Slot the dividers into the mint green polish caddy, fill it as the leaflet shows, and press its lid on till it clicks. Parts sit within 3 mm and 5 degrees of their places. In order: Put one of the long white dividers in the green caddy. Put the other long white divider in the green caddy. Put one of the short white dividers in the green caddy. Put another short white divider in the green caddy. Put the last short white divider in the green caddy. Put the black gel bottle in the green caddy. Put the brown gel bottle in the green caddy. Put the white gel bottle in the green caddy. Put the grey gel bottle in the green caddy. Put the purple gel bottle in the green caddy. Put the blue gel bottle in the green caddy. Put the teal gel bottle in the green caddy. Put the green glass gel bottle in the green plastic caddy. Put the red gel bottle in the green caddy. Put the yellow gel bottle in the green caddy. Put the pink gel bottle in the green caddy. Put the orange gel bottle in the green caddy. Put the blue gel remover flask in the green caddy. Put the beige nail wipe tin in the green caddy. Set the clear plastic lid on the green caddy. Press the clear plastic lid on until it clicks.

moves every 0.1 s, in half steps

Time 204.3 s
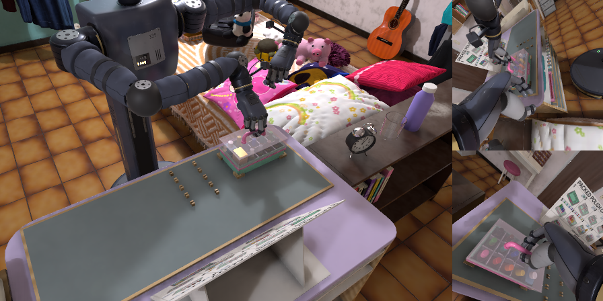C543 R526676464500600500555500416010t515533624i523558626m507558626r490540564l479539557e449627434 L547667524500600500553500585024t515473624i524434625m506434625r490460566l479461560e532622615

R500494500r500501498
R499494501
hold
hold
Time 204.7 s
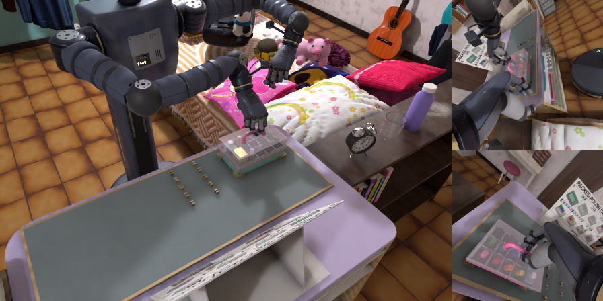C543 R526675464500600500555500416009t515534624i524557625m507557626r490541562l478539556e449627434 L547667524500600500553500585024t515473624i524434625m506434625r490460566l479461560e532622615

hold
Rt500501500i500499500m500499500
Rt500499500i500501500m500500501
Rt500498500i500502500m500502500
Rt500497500i500503500m500503499
Rt500496500i500504500m500504499
Rt500492500i500508500m500510500r500500501l500500501
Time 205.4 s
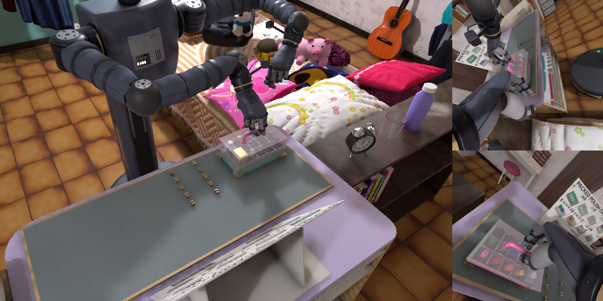C543 R526675464500600500555500416015t515531624i524560625m507560626r490541562l478539556e449627434 L547667524500600500553500585024t515473624i524434625m506434625r490460566l479461560e532622615

Rt500487500i500514500m500515500r500500502l500500502
Rt500490500
Rr500500502
Rm499502500r500500502l501500502
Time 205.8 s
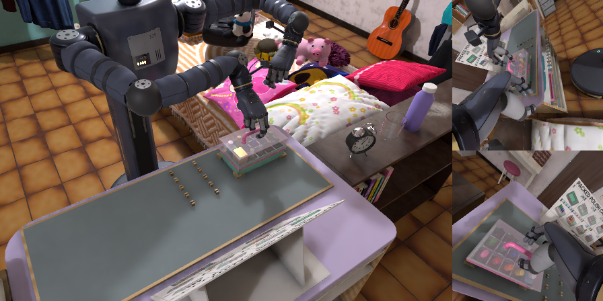C543 R526675464500600500555500416040t515520624i524573625m507575626r490541564l478539558e449627434 L547667524500600500553500585024t515473624i524434625m506434625r490460566l479461560e532622615

hold
Rr500499501
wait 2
R500488500
R500470500
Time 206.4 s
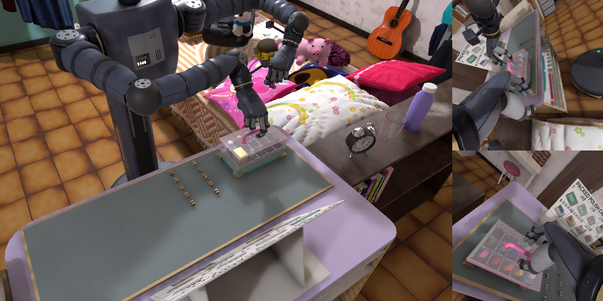C543 R526673464500600500555500416041t515519624i524574625m506575626r491540566l479539560e449626434 L547667524500600500553500585024t515473624i524434625m506434625r490460566l479461560e532622615

R493446496e497450494 Le500498500
R484428491e486430485
R465428479e473444473
R442448466e454466456
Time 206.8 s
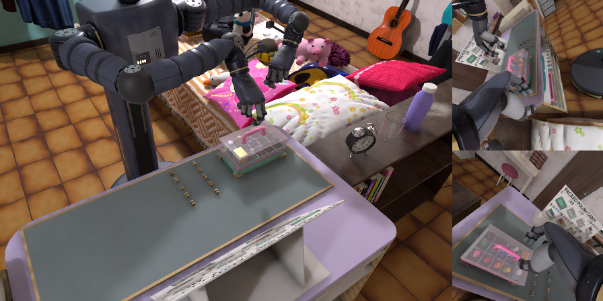C543 R521659461500600500555500416041t515519624i524574625m506575626r491540566l479539560e446615431 L547668524500600500553500585024t515473624i524434625m506434625r490460566l479461560e532621615

R424470456
R417486452
R420502455
R431512462
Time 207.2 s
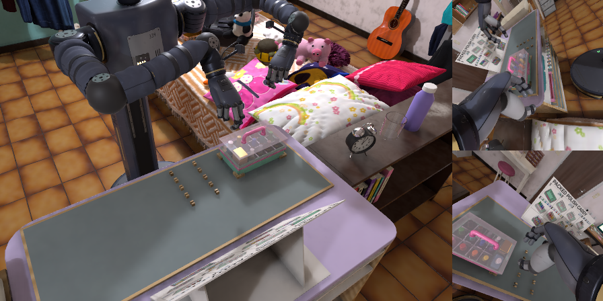C543 R503657451500600500555500416041t515519624i524574625m506575626r491540566l479539560e432614419 L547667524500600500553500585024t515473624i524434625m506434625r490460566l479461560e532622615

R453514474
R478508488
hold
hold
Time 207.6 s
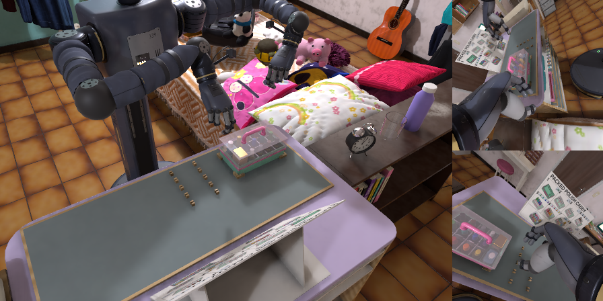C543 R499659449500600500555500416041t515519624i524574625m506575626r491540566l479539560e426615415 L547667524500600500553500585024t515473624i524434625m506434625r490460566l479461560e532622615

hold
hold
hold
hold
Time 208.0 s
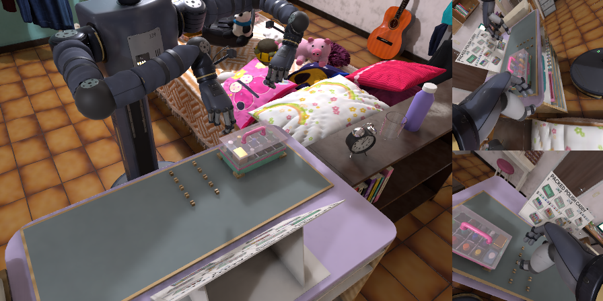C543 R499659449500600500555500416041t515519624i524574625m506575626r491540566l479539560e426615415 L547667524500600500553500585024t515473624i524434625m506434625r490460566l479461560e532622615

hold
hold
hold
hold
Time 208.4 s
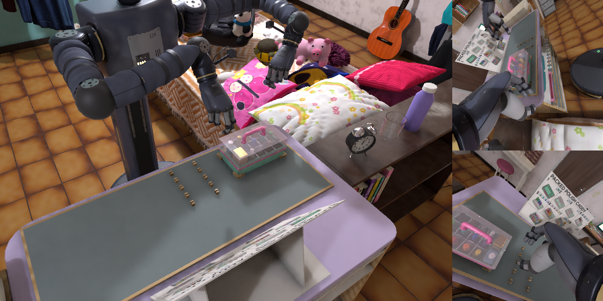C543 R499659449500600500555500416041t515519624i524574625m506575626r491540566l479539560e426615415 L547667524500600500553500585024t515473624i524434625m506434625r490460566l479461560e532622615

hold
hold
hold
hold
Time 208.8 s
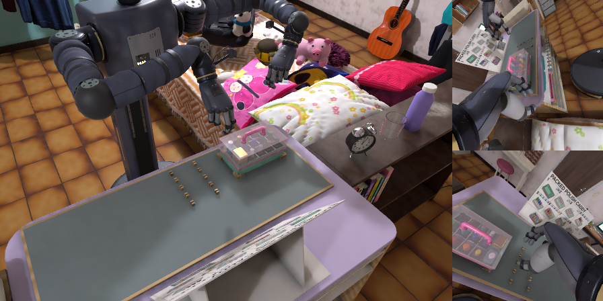C543 R499659449500600500555500416041t515519624i524574625m506575626r491540566l479539560e426615415 L547667524500600500553500585024t515473624i524434625m506434625r490460566l479461560e532622615

done
